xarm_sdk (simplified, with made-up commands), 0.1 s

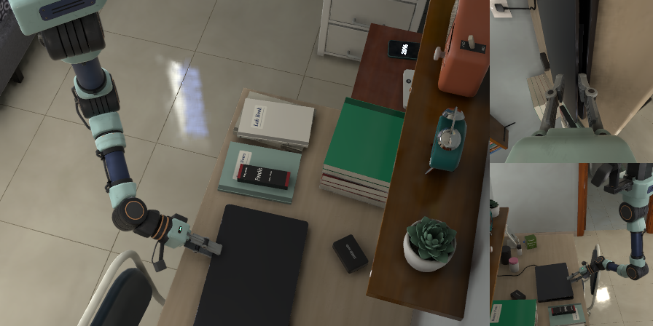R 131 -321 783, 68 -54 -50, -39 30 -87, 25. Base. Camera -66 -994 2418, 20 46 -86, 91 -42 -1
arm.set_servo_cartesian([131.1, -320.5, 783.1, -119.8, -0.3, -128.0])
arm.set_gripper_position(220)
base.move(0.0, 0.0, 0.0)

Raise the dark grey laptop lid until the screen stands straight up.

arm.set_servo_cartesian([131.8, -321.3, 792.1, -118.3, 0.0, -128.0])
arm.set_gripper_position(216)
base.move(-0.2, -0.1, 0.0)
